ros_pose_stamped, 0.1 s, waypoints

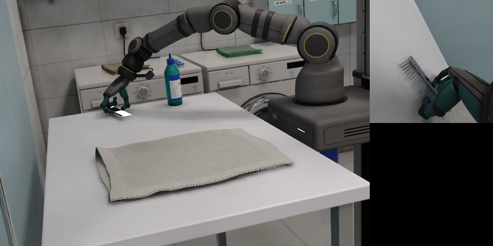R 596 -328 6, 4 -15 -99, 96 27 0, 20, tips 14 16 91, 14 61 91, 5 37 55. Camera 722 1164 374, -22 -94 -28, -96 25 -10
pose: {position: {x: 0.5964, y: -0.3280, z: 0.0064}, orientation: {x: 0.603, y: 0.794, z: -0.047, w: 0.062}}
gripper: {position: 0.0198}
thumb: {thumb_x: 0.0141, thumb_y: 0.0163, thumb_z: 0.0909}
index: {index_x: 0.0138, index_y: 0.0610, index_z: 0.0911}
middle: {middle_x: 0.0052, middle_y: 0.0366, middle_z: 0.0551}

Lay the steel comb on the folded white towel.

pose: {position: {x: 0.5988, y: -0.3187, z: 0.0210}, orientation: {x: 0.603, y: 0.794, z: -0.049, w: 0.059}}
gripper: {position: 0.0050}
thumb: {thumb_x: 0.0142, thumb_y: 0.0191, thumb_z: 0.0902}
index: {index_x: 0.0137, index_y: 0.0574, index_z: 0.0901}
middle: {middle_x: 0.0052, middle_y: 0.0366, middle_z: 0.0550}
